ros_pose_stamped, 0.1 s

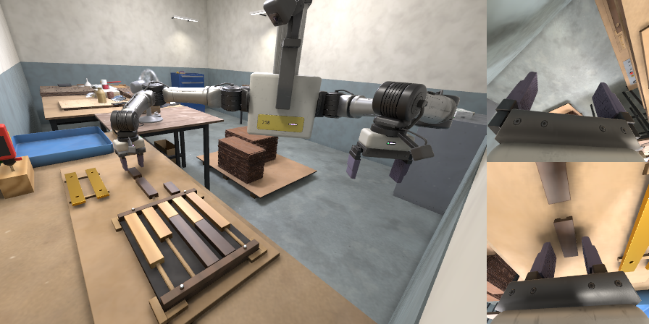R 365 -566 57, 0 0 -100, 74 -67 0, 46. L 577 203 209, 0 0 -100, 0 -100 0, 94. Base. Camera 1082 -73 436, -91 -8 -41, -11 99 5
right_pose: {position: {x: 0.3647, y: -0.5658, z: 0.0572}, orientation: {x: -0.915, y: -0.404, z: -0.001, w: 0.000}}
right_gripper: {position: 0.0461}
left_pose: {position: {x: 0.5774, y: 0.2033, z: 0.2094}, orientation: {x: 1.000, y: 0.000, z: 0.000, w: 0.000}}
left_gripper: {position: 0.0940}
base: {forward: 0.0000, left: 0.0000, turn_left: 0.000}

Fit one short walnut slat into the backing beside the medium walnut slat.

right_pose: {position: {x: 0.3647, y: -0.5655, z: 0.0531}, orientation: {x: -0.915, y: -0.404, z: -0.001, w: 0.000}}
base: {forward: 0.0000, left: 0.0001, turn_left: 0.000}
